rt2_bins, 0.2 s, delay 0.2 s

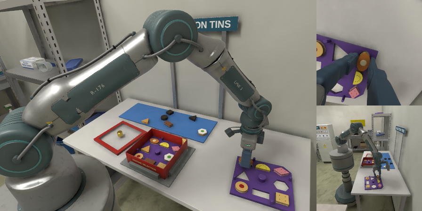R 459 -502 30, 9 0 -100, 99 -11 9, 30. Base. Camera -177 -444 611, 80 37 -48, 36 -93 -11

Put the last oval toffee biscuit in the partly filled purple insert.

0 128 127 127 128 128 128 182 128 128 128
